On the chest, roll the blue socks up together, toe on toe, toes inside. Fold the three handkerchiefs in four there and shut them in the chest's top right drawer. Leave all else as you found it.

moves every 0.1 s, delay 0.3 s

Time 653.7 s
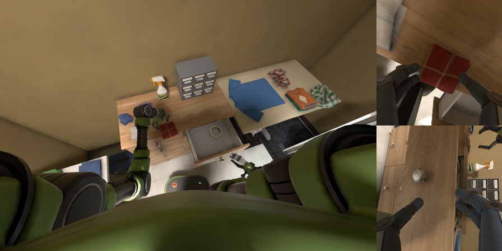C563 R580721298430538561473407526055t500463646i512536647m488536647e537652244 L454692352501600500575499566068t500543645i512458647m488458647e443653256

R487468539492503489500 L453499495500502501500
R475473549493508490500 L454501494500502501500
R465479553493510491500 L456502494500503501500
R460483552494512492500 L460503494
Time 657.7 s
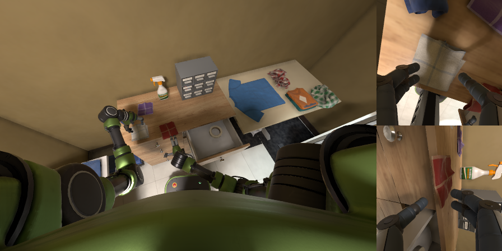C563 R474707327472539588488408537040t500471646i512528647m488528647e563653244 L410694348501600500581499559068t500543645i512458647m488458647e434651261

hold
hold
hold
Rt500501500i500499500m500499500
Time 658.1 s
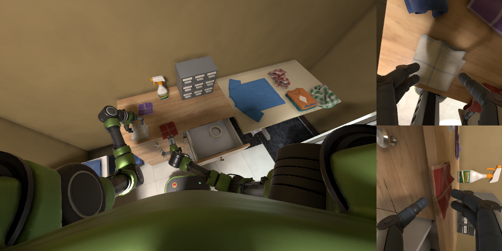C563 R470710331471534589489406533040t500471646i512528647m488528647e558654247 L410695348501600500581499559068t500543645i512458647m488458647e434651261

R500501502t500505500i500495500m500495500
R499503506
R498504510t500505500i500495500m500495500
R497504513t500505500i500495500m500495500
R496503513t500505500i500495500m500495500
R497503512t500505500i500495500m500495500
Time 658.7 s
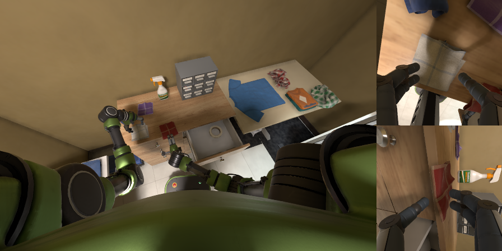C563 R469710331471534589489406532035t500474646i512526647m488526647e557654247 L410694348501600500581499559068t500543645i512458647m488458647e434651261

R497501509t500505500i500495500m500495500
Rt500505500i500495500m500495500
R500499502t500505500i500495500m500494500
R501498500t500505500i500494500m500494500
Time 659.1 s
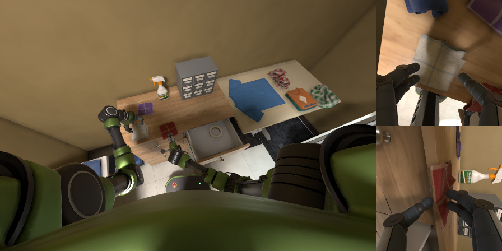C563 R468711336471534589489406532022t500480646i512519647m488519647e554654249 L410694348501600500581499559068t500543645i512458647m488458647e434651261

R501498499t500505500i500494500m500494500
R501498498t500505500i500494500m500494500
R501498498t500506500i500494500m500494500
R501498498t500506500i500494500m500494500
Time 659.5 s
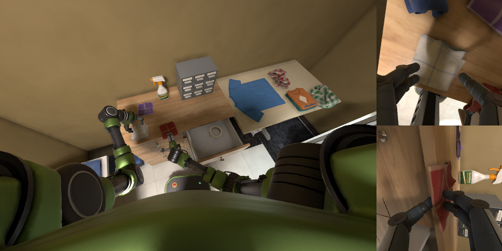C563 R468712337471534589489406532010t500486646i512513647m488513647e553654250 L410694348501600500581499559068t500543645i512458647m488458647e434651261

R501498498t500507499i500493499m500493499
R501498498t500508499i500492499m500491499
Rt500505498i500495498m500494498
Rt500513494i500488495m500487494
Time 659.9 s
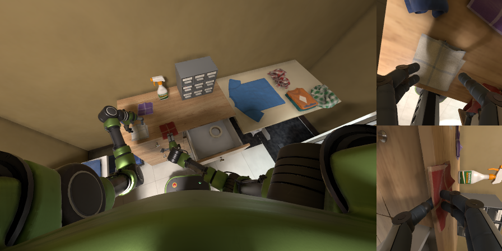C563 R468711337471534589489406532002t500490647i512509648m488509648e554654249 L410694348501600500581499559068t500543645i512458647m488458647e434651261

Rt500521489i500482491m500481491
Rt500526486i500478489m500476488
Rt500525486
hold
hold
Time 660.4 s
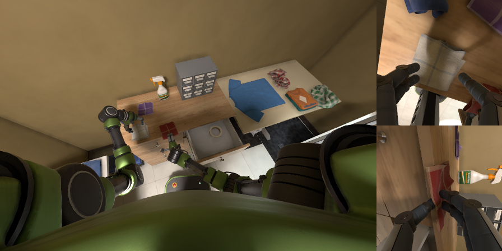C563 R468710337471534590489406532000t500492647i512508648m488508649e554654249 L410694348501600500581499559068t500543645i512458647m488458647e434651261

hold
R501489501496500499500 L500501499
R501476502492500497500 L500504498
R501464504488501496500m500478489 L500506497
R501458506485502496500 L500507497
R502456508483503495500 L500506497
R505457509483504495500 L499506498
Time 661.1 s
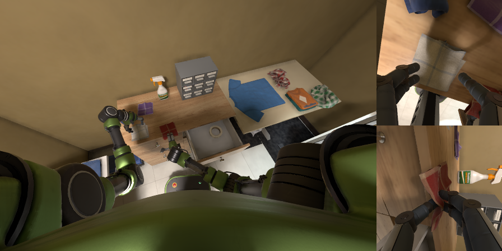C563 R468708337471537588488407535000t500494646i512506648m488506648e554654249 L410695348501600500581499559068t500543645i512458647m488458647e434651261

R510460507485507496500 L499506498
R517463505487510497500 L499506498
R528467502490513498500 L500506498
R539470501491515498500 L500505498
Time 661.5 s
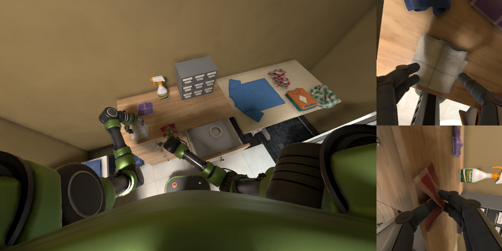C563 R468695339476553581485415551000t500494646i512506648m488506648e550654252 L410697347501600500581499559068t500543645i512458647m488458647e434651260

R548477500492516498500 L500505498
R552483500493518499500 L500504498
R553490500495520500500 L501504498
R553495499496522500500 L501503499
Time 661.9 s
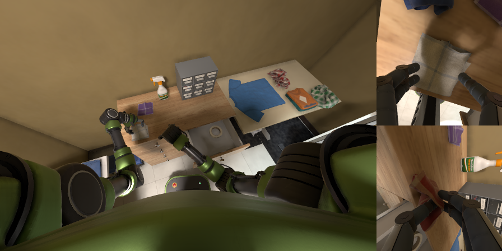C563 R476685340487563576490423563000t500494646i512506648m488506648e547653255 L410699347501600500581499559068t500543645i512458647m488458647e434652260

R553498498497523500500 L501503499
R554500497497523500500 L501502499
R555501497498523501500 L500502499
R557502497498524501500 L500502498
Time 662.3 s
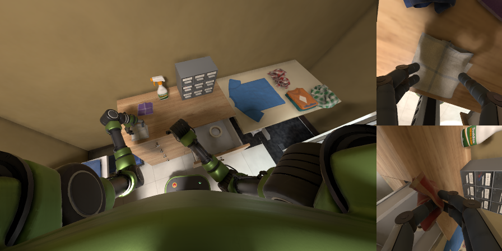C563 R492681340502569573503427569000t500494646i512506648m488505648e550654253 L409701346501600500581499559068t500543645i512458647m488458647e434652259

R557502497498524501500
R557502496497524500500 L501502499
R557503496497524500500 L501502499
R557504496497524500500
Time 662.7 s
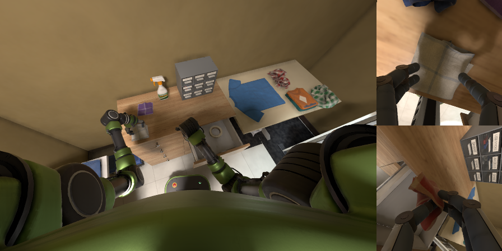C563 R510681340519571568521430568000t500494646i512506648m488505648e554654249 L409702346501600500581499559068t500543645i512458647m488458647e434652259

R556504497498524501500 L500502499
R556505497498524502500
R557507497497523503500 L500502499
R558509497497523504500
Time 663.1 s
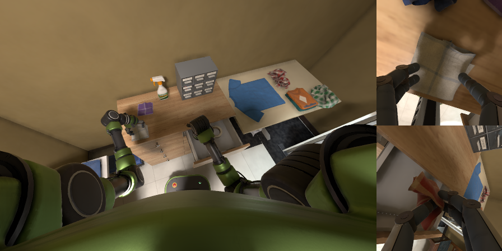C563 R528682339535573558538432563000t500494646i512506648m488505648e556654245 L409703346501600500581499559068t500543645i512458647m488458647e434652259

R558512497497522504500 L501502499
R557515498497522504500 L501502499
R553518498497521503500 L501502499
R548519498497520503500 L501502499
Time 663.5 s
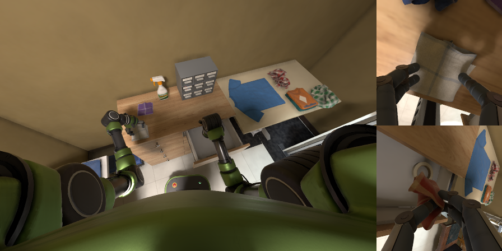C563 R546684338546576545555435553000t500494646i512506648m488505648e556654243 L409704346501600500581499559068t500543645i512458647m488458647e434652259

R541521498497519504500
R534523498497517504500 L500502499
R527527498498513505500 L500502499
R522531498498509505500 L500502499
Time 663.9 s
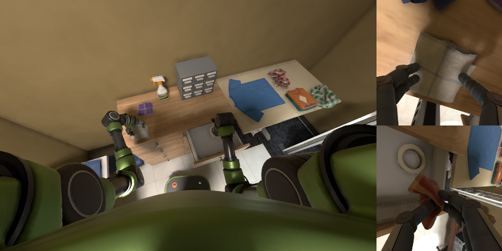C563 R563690337552580531569440541000t500494646i512506648m488505648e554654243 L409704346501600500581499559068t500543645i512458647m488458647e434652259

R518536499498506505500 L500502499
R516539499498504505500
R512542499498503505500 L500502499
R509542499499503505500
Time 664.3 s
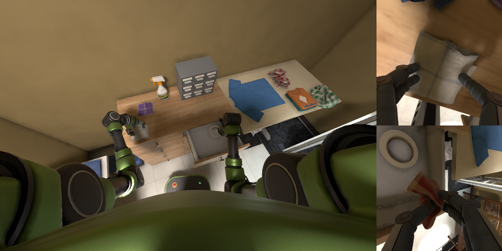C563 R572697336552583521577444531000t500494646i512506648m488505648e553654245 L409705346501600500581499559068t500543645i512458647m488458647e434652259

R506531499
R503517499500502502500
R501506499500501501500
hold
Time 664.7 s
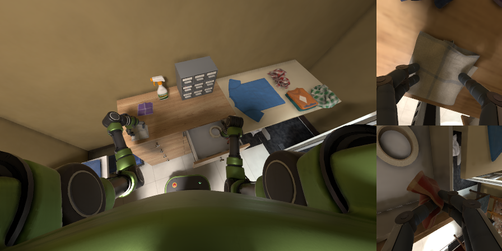C563 R577711336548586516582450528000t500494646i512506648m488505648e553654246 L409706346501600500581499559068t500543645i512458647m488458647e434652259

hold
hold
hold
hold
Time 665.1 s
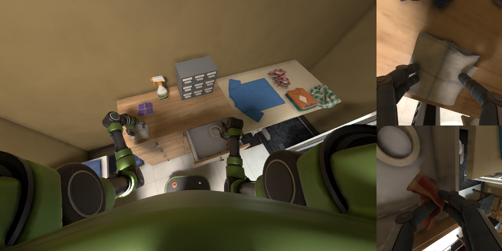C563 R578716336546587515583451527000t500494646i512506648m488505648e553654247 L409706346501600500581499559068t500543645i512458647m488458647e434652259

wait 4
R508505500500500501500
R514510501
R519515502499500502500
R518518502499500502500
R514520500
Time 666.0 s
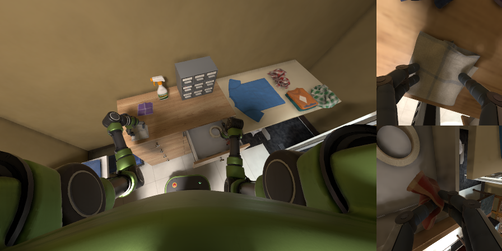C563 R578716336546587515583451527000t500494646i512506648m488505648e553654247 L409706346501600500581499559068t500543645i512458647m488458647e434652259

R508523498
R501525495
R494527494501500498500
R488527493502500496500
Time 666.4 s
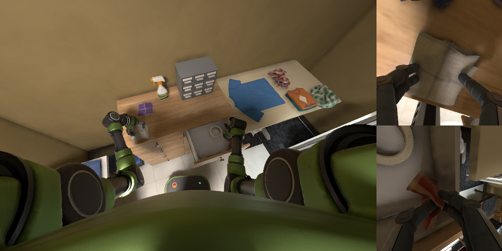C563 R584722337544589514584454528000t500494646i512506648m488505648e554654250 L409706346501600500581499559068t500543645i512458647m488458647e434652259

R485527492502500495500
R482525492502500495500
R480523492502500495500
R479522492502500494500
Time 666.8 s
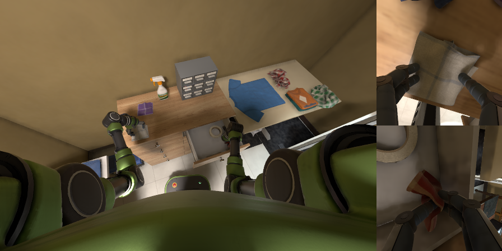C563 R582731335546587515583451527000t500494646i512506648m488505648e554654250 L409706346501600500581499559068t500543645i512458647m488458647e434652259

R479521492503500494500
R480521492503500494500
R481520492503500494500
R482519493502500494500
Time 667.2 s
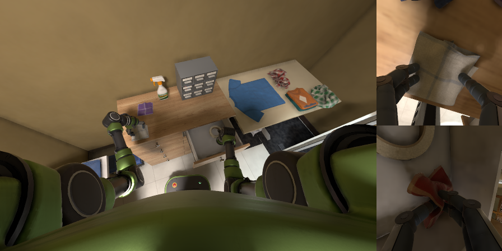C563 R576738333552584516580446526000t500494646i512506648m488505648e554654247 L409706346501600500581499559068t500543645i512458647m488458647e434652259

R484517494502499494500
R489512496
R494506497
hold
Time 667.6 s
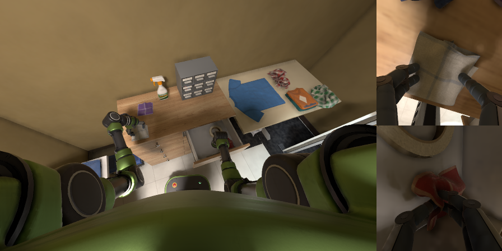C563 R570745331558580518576439525000t500494646i512506648m488505648e554654246 L409706346501600500581499559068t500543645i512458647m488458647e434652259

hold
hold
hold
R502497500t500519489i500483491m500483491
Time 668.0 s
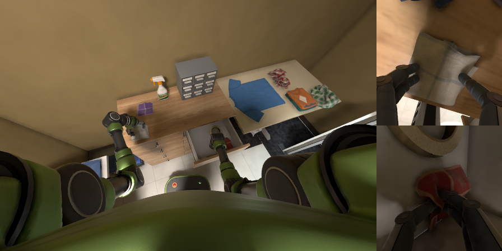C563 R568747330560578520574437525000t500494646i512506648m488505648e554654247 L409706346501600500581499559068t500543645i512458647m488458647e434652259

R504494500t500506495i500494495m500495496
R504492500t500491499i500508498m500509498
R504492500t500486500i500513499m500514499
R503494500t500484501i500514500m500515500
R503495500t500491501i500509501m500509501
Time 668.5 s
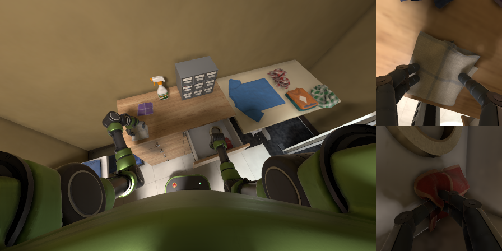C563 R569746330560578520574437525000t500494645i512506647m488506647e554654246 L409706346501600500581499559068t500543645i512458647m488458647e434652259

R503496501t500497500i500503500m500503500
R504496501
Rt500501500m500499500
R503497500
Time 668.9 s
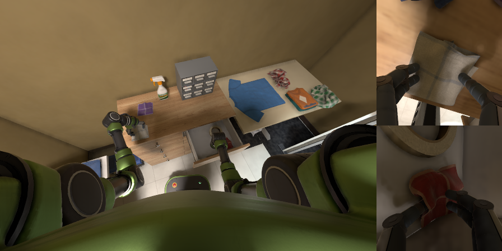C563 R569744331559578520574437525023t500479645i512519646m488519646e554654245 L409706346501600500581499559068t500543645i512458647m488458647e434652259

hold
hold
hold
R499502499t500496500i500504500m500504500
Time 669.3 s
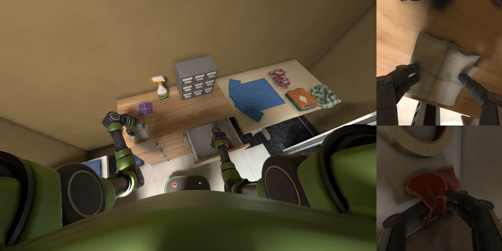C563 R570743331560578520574437525022t500480645i512519646m488519646e554654245 L409706346501600500581499559068t500543645i512458647m488458647e434652259

R497504499
R494506501
R492507503
R490506506
R489505509
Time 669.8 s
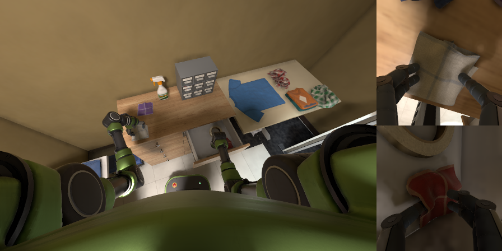C563 R570744331560578520574437525028t500477645i512522646m488522646e554654245 L409706346501600500581499559068t500543645i512458647m488458647e434652259

R489504511
R489502514
R488502515t500496501 L501500500
R488501515t500495502
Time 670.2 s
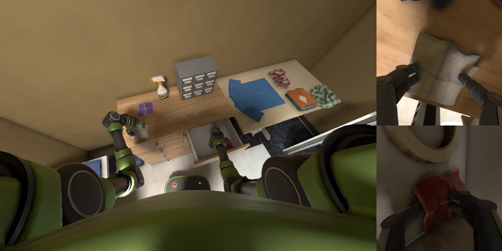C563 R567746333560578520574437525027t500478644i512523646m488523646e554654248 L409706346501600500581499559068t500543645i512458647m488458647e434652259

R488501514t500494502
R487500511t500493502
R485499507t500492502
R484498501500500502500
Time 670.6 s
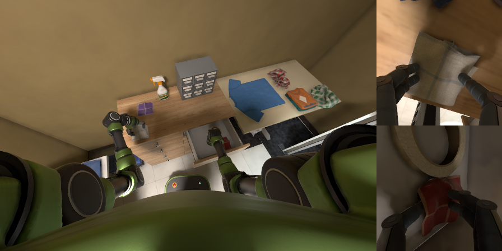C563 R563746338560578520574437525026t500480644i512523646m488523646e553654254 L409706346501600500581499559068t500543645i512458647m488458647e434652259

R482495495499500503500t500492502
R482490490498501505500t500492502
R485481486498500507500t500493502
R490472483498500508500t500497501
